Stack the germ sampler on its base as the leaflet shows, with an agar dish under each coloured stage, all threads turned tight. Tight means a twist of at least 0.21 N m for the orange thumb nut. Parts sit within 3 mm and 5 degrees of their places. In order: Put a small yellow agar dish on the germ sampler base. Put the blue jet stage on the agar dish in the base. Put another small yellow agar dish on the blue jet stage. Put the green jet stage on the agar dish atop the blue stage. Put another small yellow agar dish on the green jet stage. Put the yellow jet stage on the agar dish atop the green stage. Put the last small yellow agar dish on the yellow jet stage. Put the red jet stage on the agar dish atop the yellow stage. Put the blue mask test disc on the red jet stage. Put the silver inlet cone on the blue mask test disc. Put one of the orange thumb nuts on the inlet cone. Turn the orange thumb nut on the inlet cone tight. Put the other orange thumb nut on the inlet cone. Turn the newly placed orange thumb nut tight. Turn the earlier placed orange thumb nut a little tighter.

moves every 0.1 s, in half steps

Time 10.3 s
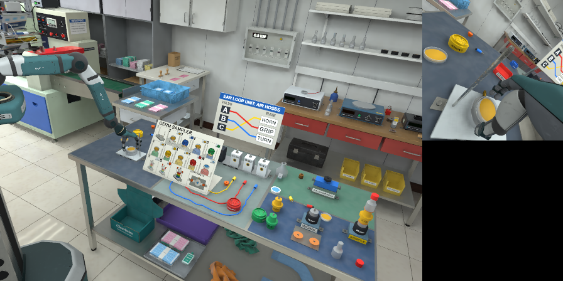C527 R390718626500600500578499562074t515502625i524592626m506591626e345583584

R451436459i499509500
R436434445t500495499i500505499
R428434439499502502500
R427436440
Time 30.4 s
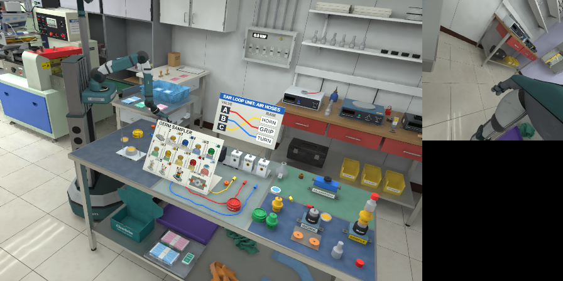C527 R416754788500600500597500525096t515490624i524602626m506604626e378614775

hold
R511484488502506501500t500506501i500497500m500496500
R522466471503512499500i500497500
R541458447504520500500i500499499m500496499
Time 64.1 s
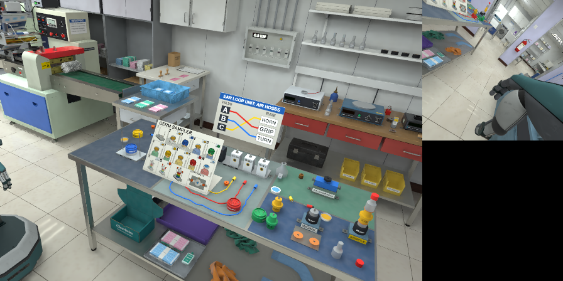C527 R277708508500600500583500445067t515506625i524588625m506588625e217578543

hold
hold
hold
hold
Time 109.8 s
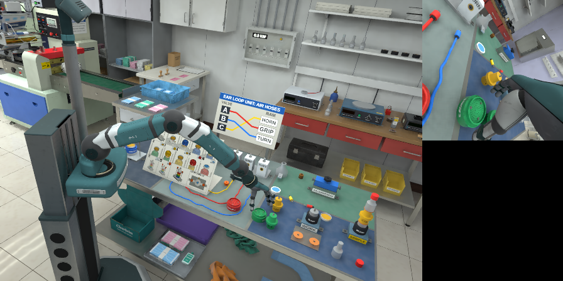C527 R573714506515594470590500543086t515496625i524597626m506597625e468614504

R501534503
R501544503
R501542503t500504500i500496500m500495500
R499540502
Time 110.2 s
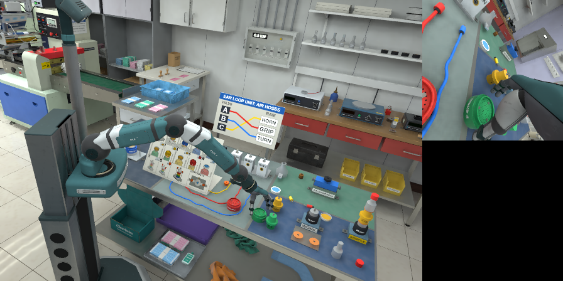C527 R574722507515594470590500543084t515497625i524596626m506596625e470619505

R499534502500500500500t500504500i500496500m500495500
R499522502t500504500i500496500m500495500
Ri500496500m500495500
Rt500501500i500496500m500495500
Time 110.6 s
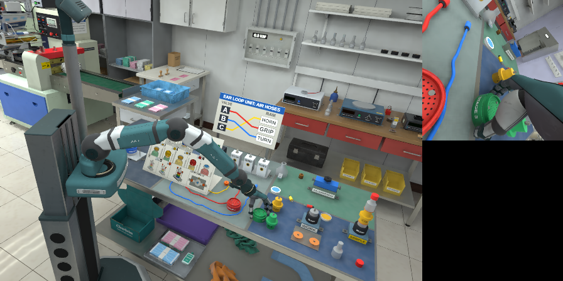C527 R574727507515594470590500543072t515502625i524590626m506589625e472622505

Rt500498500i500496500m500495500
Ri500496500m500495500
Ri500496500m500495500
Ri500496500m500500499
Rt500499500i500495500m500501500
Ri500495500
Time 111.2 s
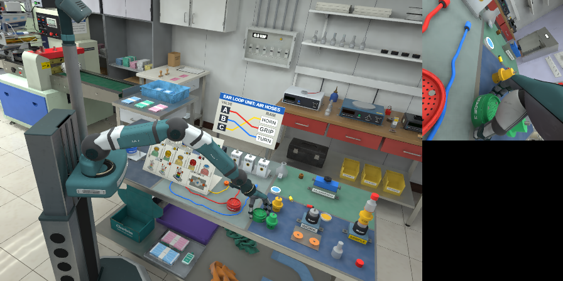C527 R574727507515594470590500543069t515500625i524583626m506584625e472622505

Ri500500499
Rt500508501i500498500m500496500
Rt501516501i499494500m500492499
Rt501521500i499491499m500490498
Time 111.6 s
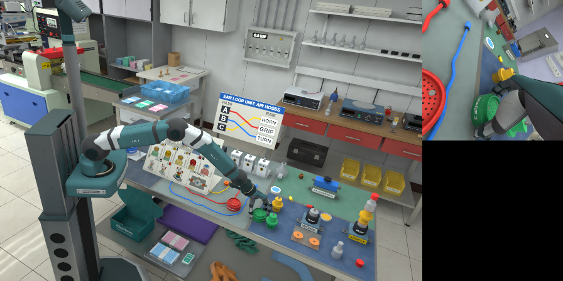C527 R574727507515594470590500543065t515503625i524581626m506582625e472622505

Ri499490499
R500494500i499490499m500491498
R500470500
R500438500
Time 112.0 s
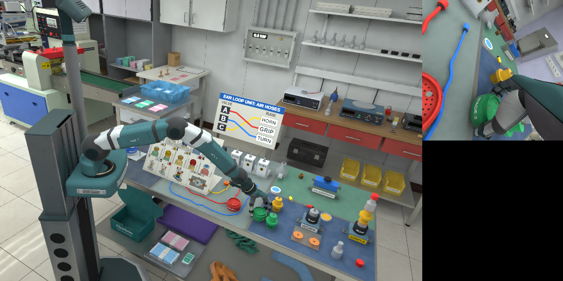C527 R574723507515594470590500543064t515503625i524581625m506582625e471621505

R500410500i499490499
R500392500
R500386500
R499386502
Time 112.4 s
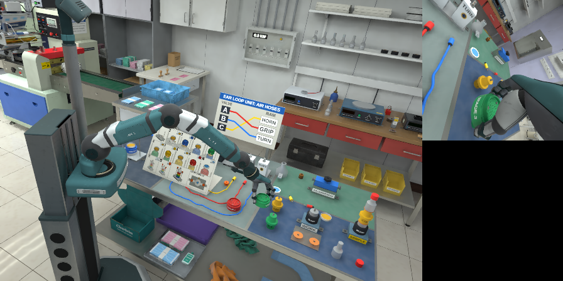C527 R574701507515594470590500543064t515503625i524581625m506582625e466608505

R491388509499498502500
R478394520499496502500
R460408538500494500500
R444424552500492500500
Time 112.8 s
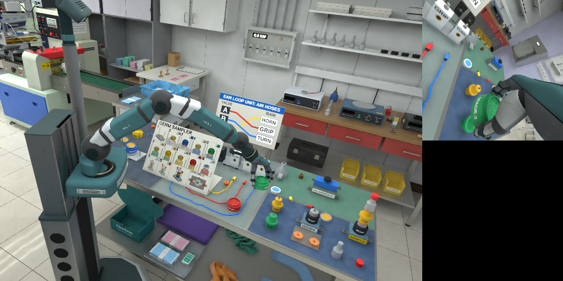C527 R568681513516594470589500547064t515503625i524581625m506582625e457595506

R432442564500488500500
R426458570499486502500
R422466575499486502500
R420470578501486503500
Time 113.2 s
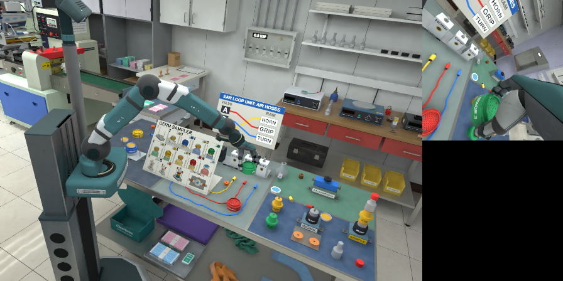C527 R553672527519594472584500555064t515503625i524581625m506582625e444583510

R420470578501484503500
R420470578499484502500t499519499
R420470578500484500500
R420470578500482500500
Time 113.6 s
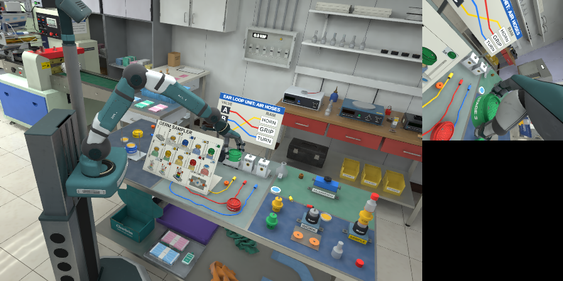C527 R536666543522594474576500564064t514503625i524581625m506582625e431575513

R420468578499482502500
R422468579501482503500
R422470579501482503500
R419470580500480500500
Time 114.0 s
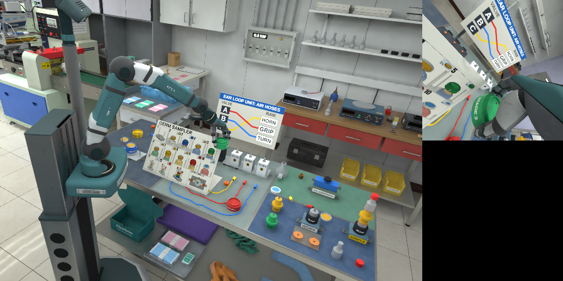C527 R520659558525594477567500574064t514503625i524581625m506582625e419569514

R419470580500478500500
R419470580499478502500
R418474582501478503500t502519500
R417476584502478501500
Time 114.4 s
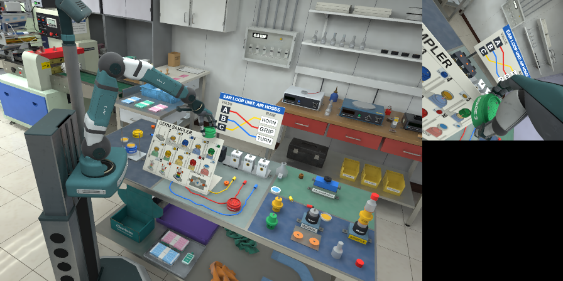C527 R504653574528594481555500584064t515503625i524581625m506582625e409566514

R417482584502476501500
R418486586500476500500
R419492589499474502500
R416498585499474502500
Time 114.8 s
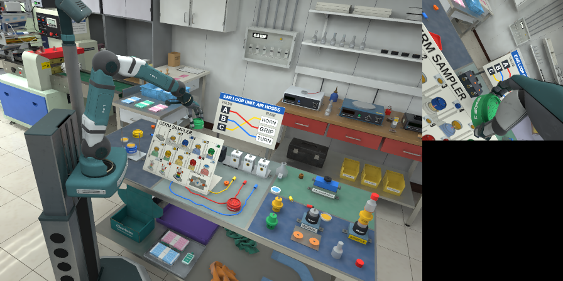C527 R488651590531594486539501592064t515503625i524581625m506582625e404565514

R413500584502476501500
R408500579502476501500
R405500573502476501500
R402500569500474500500
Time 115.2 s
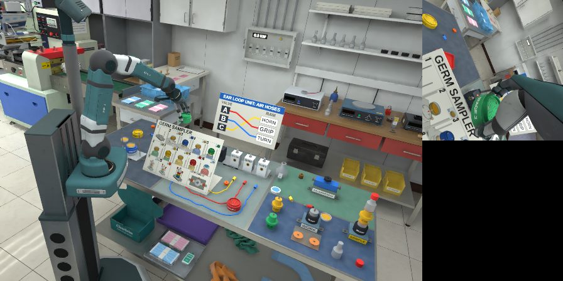C527 R470651605533594492523500597064t515503625i524581625m506582625e401565515

R398500565500474500500
R395500561499474502500
R393500556501476503500
R391500552502474501500
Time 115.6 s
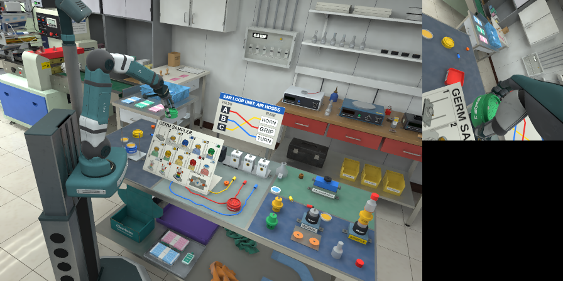C527 R450651616534594498505501600064t515503625i524581625m506582625e398565516

R387500546502474501500
R385500540499474502500
R383500535499474502500
R384500531502474501500
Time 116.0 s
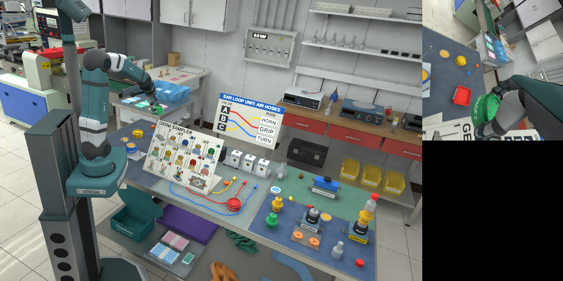C527 R428651624534594504486501599064t515503625i524581625m506582625e395565516

R380500524502474501500
R380502520501474503500
R379508513499474502500
R385520506499476502500
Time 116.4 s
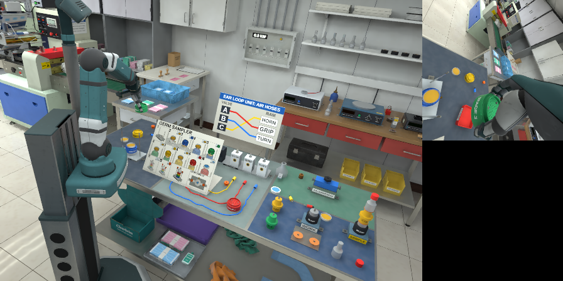C527 R405652627532594510468501595064t515503625i524581625m506582625e392564515

R401542501500478500500
R423564501502484501500t500519500m500492499
R447582502501490503500
R470590502
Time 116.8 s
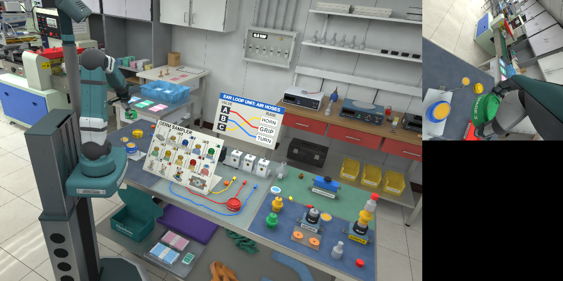C527 R391665627531594513459500591064t515503625i524581625m506582625e391565520

R487594500500498500500
R494594499500498500500
R496592498
R498592499
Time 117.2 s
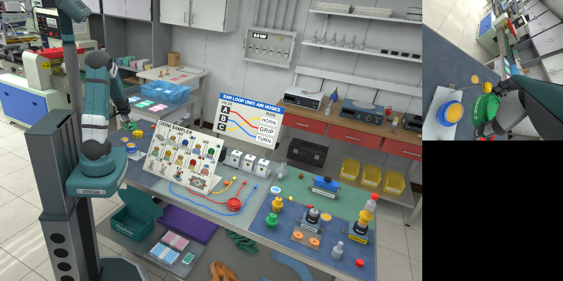C527 R390685627531594513459501591064t515503625i524581625m506582625e390569533

R498592499
R498590499
R498578499
R499562497
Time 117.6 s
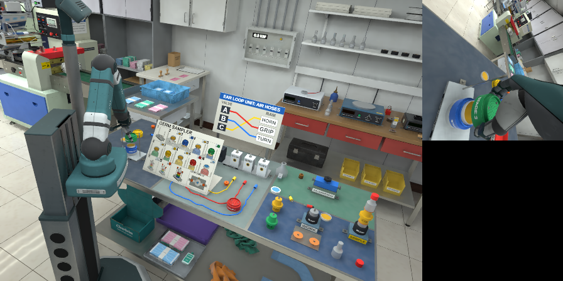C527 R390703627530594513459501591064t515503625i524581625m506582625e390576547

R499536497
hold
hold
hold
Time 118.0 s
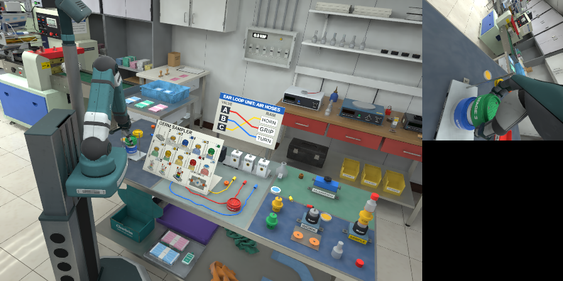C527 R390706627530594513458501591064t515503625i524581625m506582625e390579551

hold
R501510498
R500520496
R500524496502500501500
R499522497
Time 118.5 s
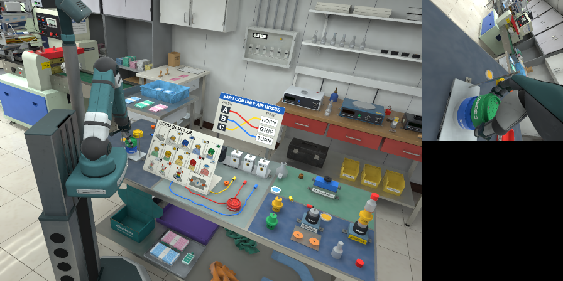C527 R390709627530594514459500591064t515503625i524581625m506582625e390580553

R500520500
R499518502
R499512502
hold
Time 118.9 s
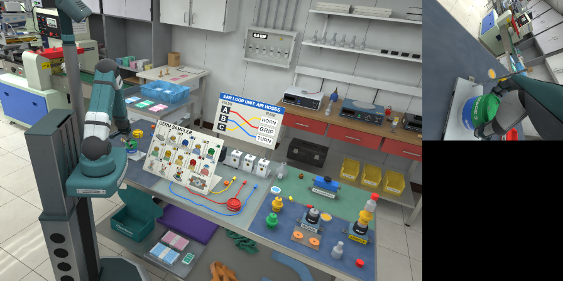C527 R390713627530594514459500591064t515503625i524581625m506582625e390582556

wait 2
Rt500510501i500495500m500496500
R500500500t500501500i500500501m500500501
Rt500498500i500502500m500502500
Rt500496500i500504500m500504500
Rt500491499i500516499m500515499
Rt500491499
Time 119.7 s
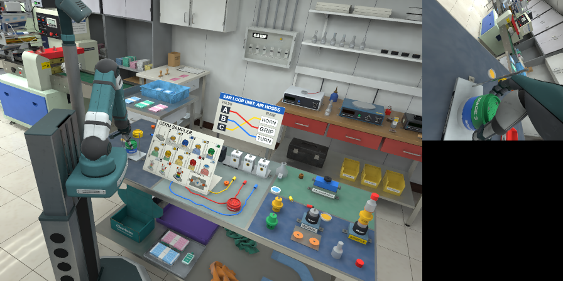C527 R390713627530594514459500591083t515495624i524592626m506592626e390583556

Rt500497500
Rt500503500i500502500m500502500
R500484500t501513500i500493500m500495500
R500458500t500512500i500493500
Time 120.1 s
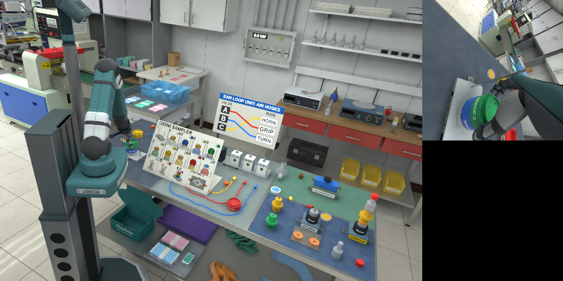C527 R390711627530594514459500591079t515500624i524593625m506595625e390582555

R495442520499502502500t500504500i500494500m500495500
R485448555499504506500t500498500i500496500m500495500
R478462588497508510500t500503500m500499500
R472470604497508510500t500511500i500496500m500497500
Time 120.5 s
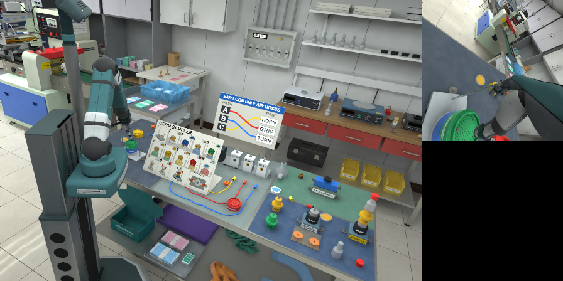C527 R386701639526596512462499593070t515504624i524588625m506590625e389580553

R473478603496510512500t501519500i499493501m500494500
R475480602496510512500t500499500i500501500m500499500
R471482602498512513500m501500500
R468484598497514514500m500501500
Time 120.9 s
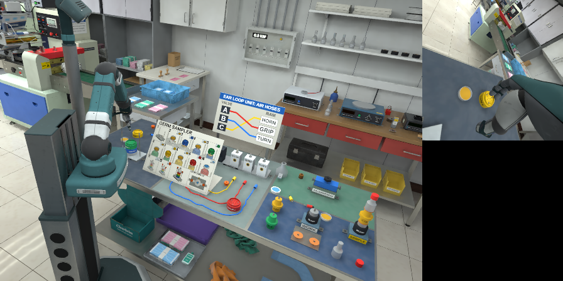C527 R380697661518598507470499595065t515507625i524587625m507588625e387587562

R465486578495518518500t500497500
R459490549495522522500
R458510526495522522500
R462540512497520519500
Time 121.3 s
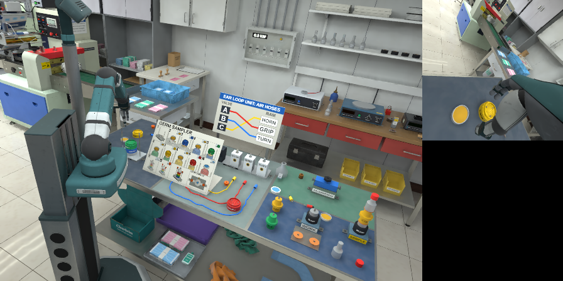C527 R372698670504600501485500599067t515506625i524588625m506588625e385595568

R474572507498514513500
R487594503499506506500
R496594500
R498576499
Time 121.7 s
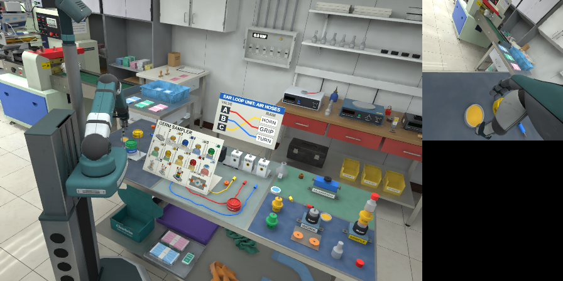C527 R369716671500600500489501599067t515506625i524588625m506588625e383605575

R499548497
R499522497
hold
hold
R500514500
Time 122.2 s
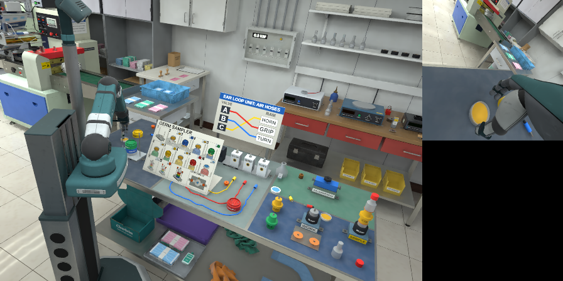C527 R369720670500600500489500599067t515506625i524588625m506588625e382608577

R500532500t500504500i500494500m500495500
R499540502
R499534502i500494500m500495500
R500518500t500503500i500495500m500495500
